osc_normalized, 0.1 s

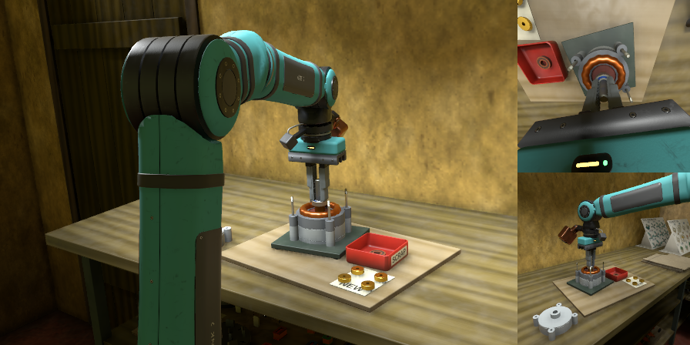R 719 138 117, 1 0 -100, -2 100 0, 13. Camera -375 -445 509, 80 54 -26, 54 -84 -7

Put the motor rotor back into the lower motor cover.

[0.000, -0.001, 0.027, 0.000, 0.000, 0.000, 1.00]
